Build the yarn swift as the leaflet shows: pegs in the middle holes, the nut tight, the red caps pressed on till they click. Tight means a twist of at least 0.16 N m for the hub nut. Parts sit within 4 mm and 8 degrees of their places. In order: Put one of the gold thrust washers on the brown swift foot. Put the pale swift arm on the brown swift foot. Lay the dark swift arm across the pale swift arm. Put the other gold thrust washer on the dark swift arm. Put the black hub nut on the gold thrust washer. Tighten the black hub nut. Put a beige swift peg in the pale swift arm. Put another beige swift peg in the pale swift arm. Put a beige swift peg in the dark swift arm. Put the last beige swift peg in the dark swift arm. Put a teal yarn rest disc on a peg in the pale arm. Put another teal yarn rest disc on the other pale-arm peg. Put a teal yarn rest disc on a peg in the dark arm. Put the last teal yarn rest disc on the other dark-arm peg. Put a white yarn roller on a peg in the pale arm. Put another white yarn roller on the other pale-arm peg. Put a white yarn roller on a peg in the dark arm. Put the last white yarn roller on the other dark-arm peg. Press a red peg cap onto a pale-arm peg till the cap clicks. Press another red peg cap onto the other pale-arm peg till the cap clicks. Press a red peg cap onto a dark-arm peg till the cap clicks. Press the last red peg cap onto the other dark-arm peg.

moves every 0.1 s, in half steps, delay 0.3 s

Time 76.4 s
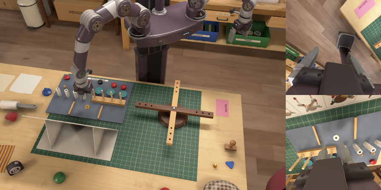C551 R413803484500600500402500518044e439685506 L637751555500600500409500459094e605635574

R502512502500500500500
R502504502
hold
hold
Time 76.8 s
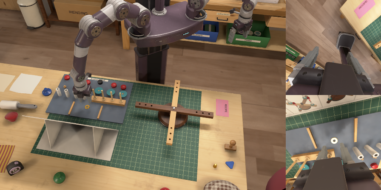C551 R412808484500600500402500518044e437689505 L637751554500600500409500459094e605635574

hold
hold
hold
R500498504
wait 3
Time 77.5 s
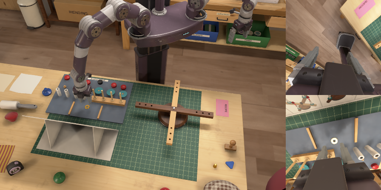C551 R412809485500600500402500518044e437690505 L637751554500600500409500459094e605635574

R500506502
R500518502
R498534504
R496546504
R498546504
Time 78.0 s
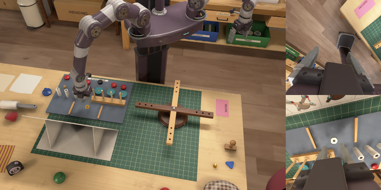C551 R412809485500600500402500518044e437691505 L637751554500600500409500459094e605635574

R500538502
R500526502
R502514502498500502493
R502506502
